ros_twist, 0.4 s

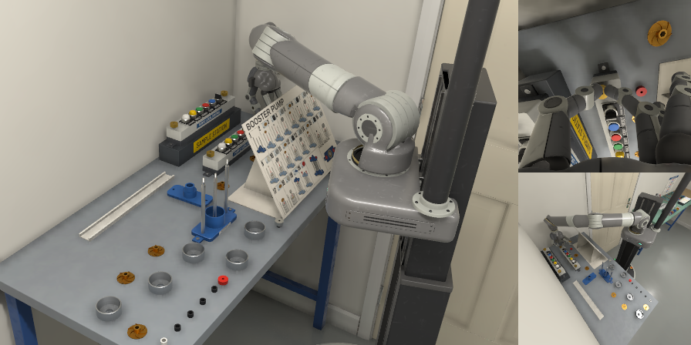R 446 -623 942, 0 -2 -100, -84 55 -2, 1, tips 0 -15 172, 30 110 168, 0 9 175, -30 100 174. Base. Camera 137 1292 1903, 13 -84 -53, -98 -19 6

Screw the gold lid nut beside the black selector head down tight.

twist: {linear: {x: 0.001, y: 0.002, z: 0.000}, angular: {x: 0.00, y: 0.00, z: 0.07}}
gripper: {position: 0.040}
thumb: {thumb_x: 0.000, thumb_y: -0.050, thumb_z: 0.014}
index: {index_x: 0.000, index_y: 0.015, index_z: -0.011}
middle: {middle_x: 0.000, middle_y: 0.075, middle_z: 0.023}
ring: {ring_x: 0.000, ring_y: 0.039, ring_z: -0.030}
cmd_vel: {linear: {x: 0.000, y: 0.000}, angular: {z: 0.005}}
